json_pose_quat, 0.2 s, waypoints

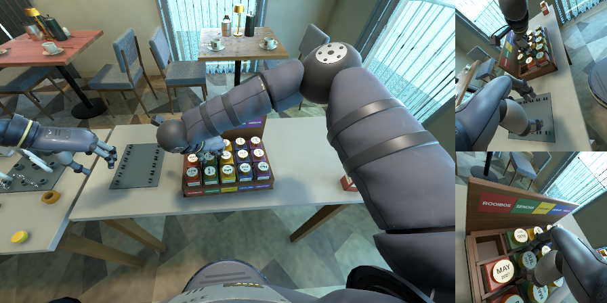R 485 25 94, 2 1 -100, 71 -70 1, 29, tips 15 23 124, 24 67 125, 7 68 125, -10 43 56, -22 41 51. L 411 316 174, 0 0 -100, -36 93 0, 42, tips 15 -18 125, 24 -75 125, 7 -76 126, -10 -40 66, -21 -39 60. Base. Head -5 51. Camera 127 -6 553, 63 -5 -78, -9 -100 0
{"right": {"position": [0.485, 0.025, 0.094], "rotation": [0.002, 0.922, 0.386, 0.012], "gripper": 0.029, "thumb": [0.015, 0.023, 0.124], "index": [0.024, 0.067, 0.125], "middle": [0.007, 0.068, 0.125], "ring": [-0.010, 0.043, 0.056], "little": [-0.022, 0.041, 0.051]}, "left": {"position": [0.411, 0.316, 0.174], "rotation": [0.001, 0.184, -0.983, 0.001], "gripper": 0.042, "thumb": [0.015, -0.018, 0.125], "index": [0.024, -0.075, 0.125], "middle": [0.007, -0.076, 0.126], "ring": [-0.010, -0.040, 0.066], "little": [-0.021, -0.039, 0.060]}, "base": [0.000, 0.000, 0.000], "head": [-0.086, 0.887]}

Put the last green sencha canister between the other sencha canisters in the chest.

{"right": {"position": [0.484, 0.026, 0.094], "gripper": 0.015, "thumb": [0.016, 0.026, 0.124], "index": [0.024, 0.065, 0.125], "middle": [0.007, 0.067, 0.125], "little": [-0.021, 0.041, 0.052]}, "left": {"index": [0.024, -0.074, 0.125]}, "head": [-0.084, 0.885]}
